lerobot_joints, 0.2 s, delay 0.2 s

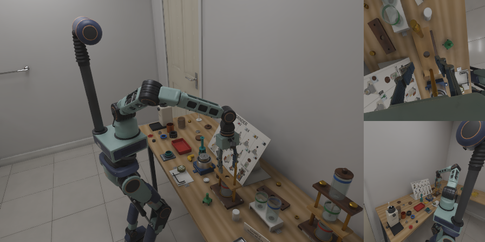R joints 94 55 54 83 128 -64 -105, 297 -527 950, -2 -8 -100, -97 26 -1, 68. Torso joints 388. Base. Camera -450 -1165 1737, 53 70 -47, 78 -62 -5
{"j1.pos": 93.8, "j2.pos": 55.3, "j3.pos": 53.9, "j4.pos": 83.0, "j5.pos": 128.3, "j6.pos": -64.1, "j7.pos": -105.2, "grip.pos": 49, "t1.pos": 388.3, "forward.pos": 0.0, "left.pos": 0.0, "turn_left.pos": 0.0}

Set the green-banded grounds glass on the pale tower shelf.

{"j1.pos": 81.6, "j2.pos": 54.9, "j3.pos": 44.6, "j4.pos": 79.0, "j5.pos": 114.8, "j6.pos": -59.4, "j7.pos": -91.5, "grip.pos": 51, "t1.pos": 388.3, "forward.pos": 0.0, "left.pos": 0.0, "turn_left.pos": 0.0}
